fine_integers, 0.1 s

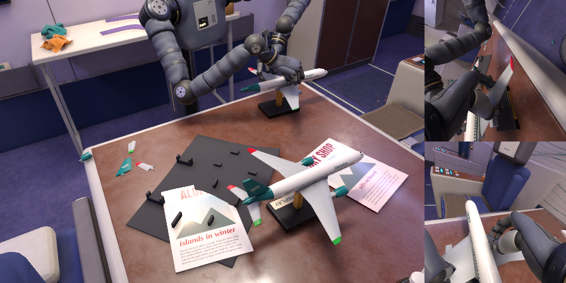R 569 10 863, 2 34 -94, 88 44 18, 5, tips 14 36 125, 24 56 125, 6 56 125, -10 40 66, -22 39 60. L 444 26 825, 35 -17 -92, 25 96 -8, 28, tips 15 -24 123, 23 -66 125, 6 -68 124, -10 -43 56, -22 -42 50. Base. Camera 1138 -937 1444, -58 52 -62, 70 71 -7
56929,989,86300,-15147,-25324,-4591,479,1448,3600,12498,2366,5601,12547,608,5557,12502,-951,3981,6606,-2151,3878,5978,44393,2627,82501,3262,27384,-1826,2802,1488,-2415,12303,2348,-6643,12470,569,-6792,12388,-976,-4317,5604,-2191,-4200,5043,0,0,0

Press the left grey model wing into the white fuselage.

56655,1156,86148,-15148,-25308,-4537,985,1949,3101,12595,2365,5608,12548,605,5521,12491,-954,4026,6577,-2143,3882,5945,44311,2497,82691,3547,27305,-1773,1307,637,-4429,11701,2176,-5301,12097,568,-6175,12176,-996,-4255,5591,-2158,-4203,5034,1,0,2
